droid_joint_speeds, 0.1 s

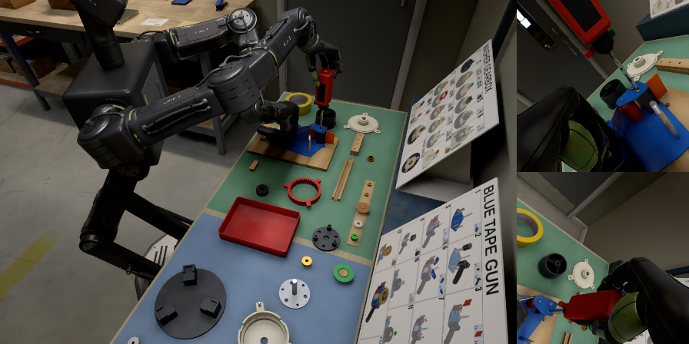R joints 109 0 -96 63 88 -62 12, 584 106 263, 17 -18 -97, 64 77 -3, 36, tips 11 20 124, 20 69 125, 4 71 125, -13 72 121, -27 86 110. L joints 100 11 -122 105 54 -103 142, 501 115 81, 26 24 -93, -67 -66 -35, 0, tips 21 -44 80, 17 -50 125, 6 -43 75, -10 -40 66, -22 -39 60. Torso joints 436. Base. Camera 403 -824 799, -3 71 -70, 100 -3 -7

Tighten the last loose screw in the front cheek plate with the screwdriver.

[0.00, 0.00, 0.00, 0.00, 0.00, 0.00, 0.00, 0.79, 0.000, 0.000, 0.000, 0.000, 0.000, 0.000, 0.000, 0.000, 0.000, 0.000, 0.000, 0.000, 0.000, 0.000, 0.000, 0.00, 0.00, 0.00, 0.00, 0.00, 0.00, 0.00, 1.00, 0.000, 0.000, 0.000, 0.000, 0.000, 0.000, 0.000, 0.000, 0.000, 0.000, 0.000, 0.000, 0.000, 0.000, 0.000, 0.000, 0.000, 0.000, 0.00]
